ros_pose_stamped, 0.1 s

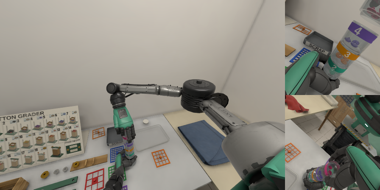R 409 -99 235, -1 -1 -100, -100 -6 1, 40, tips 14 19 124, 24 72 125, 6 75 125, -10 43 56, -22 42 51. L 416 -115 45, 30 -86 -40, -94 -33 0, 25, tips 16 -24 123, 24 -62 124, 8 -66 124, -11 -44 56, -22 -42 51. Base. Camera 105 -36 616, 80 -35 -48, -39 -92 2
right_pose: {position: {x: 0.4091, y: -0.0986, z: 0.2351}, orientation: {x: 0.727, y: -0.686, z: 0.001, w: 0.005}}
right_gripper: {position: 0.0395}
right_thumb: {thumb_x: 0.0141, thumb_y: 0.0186, thumb_z: 0.1241}
right_index: {index_x: 0.0241, index_y: 0.0715, index_z: 0.1251}
right_middle: {middle_x: 0.0060, middle_y: 0.0747, middle_z: 0.1251}
right_ring: {ring_x: -0.0097, ring_y: 0.0426, ring_z: 0.0560}
right_little: {little_x: -0.0218, little_y: 0.0416, little_z: 0.0510}
left_pose: {position: {x: 0.4161, y: -0.1149, z: 0.0450}, orientation: {x: 0.684, y: -0.483, z: 0.446, w: 0.317}}
left_gripper: {position: 0.0246}
left_thumb: {thumb_x: 0.0156, thumb_y: -0.0242, thumb_z: 0.1232}
left_index: {index_x: 0.0242, index_y: -0.0616, index_z: 0.1242}
left_middle: {middle_x: 0.0078, middle_y: -0.0660, middle_z: 0.1240}
left_ring: {ring_x: -0.0106, ring_y: -0.0437, ring_z: 0.0556}
left_little: {little_x: -0.0221, little_y: -0.0421, little_z: 0.0509}
base: {forward: 0.0000, left: 0.0000, turn_left: 0.000}

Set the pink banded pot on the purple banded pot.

right_pose: {position: {x: 0.4094, y: -0.1008, z: 0.2278}, orientation: {x: 0.728, y: -0.686, z: 0.001, w: 0.005}}
right_gripper: {position: 0.0249}
right_thumb: {thumb_x: 0.0152, thumb_y: 0.0393, thumb_z: 0.1193}
right_index: {index_x: 0.0228, index_y: 0.0623, index_z: 0.1235}
right_middle: {middle_x: 0.0057, middle_y: 0.0638, middle_z: 0.1220}
right_ring: {ring_x: -0.0099, ring_y: 0.0421, ring_z: 0.0563}
right_little: {little_x: -0.0213, little_y: 0.0413, little_z: 0.0511}
left_pose: {position: {x: 0.4163, y: -0.1148, z: 0.0441}, orientation: {x: 0.683, y: -0.481, z: 0.446, w: 0.320}}
left_gripper: {position: 0.0098}
left_thumb: {thumb_x: 0.0163, thumb_y: -0.0542, thumb_z: 0.1132}
left_index: {index_x: 0.0227, index_y: -0.0536, index_z: 0.1218}
left_middle: {middle_x: 0.0057, middle_y: -0.0482, middle_z: 0.1152}
left_ring: {ring_x: -0.0102, ring_y: -0.0426, ring_z: 0.0556}
left_little: {little_x: -0.0214, little_y: -0.0414, little_z: 0.0518}
